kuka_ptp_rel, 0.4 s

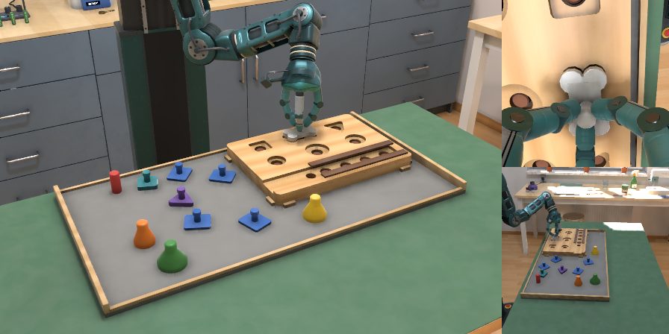R joints -57 7 106 -42 -105 -109, 323 245 79, 0 0 -100, -88 48 0, 12, tips 0 -14 152, 13 7 152, -13 7 152. Torso joints 757. Base. Camera 1495 -284 699, -82 28 -50, 33 94 -2

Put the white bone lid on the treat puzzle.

PTP_REL {A1 0.05, A2 -0.32, A3 -1.62, A4 0.34, A5 1.48, A6 1.28}
GRIP(0.4)
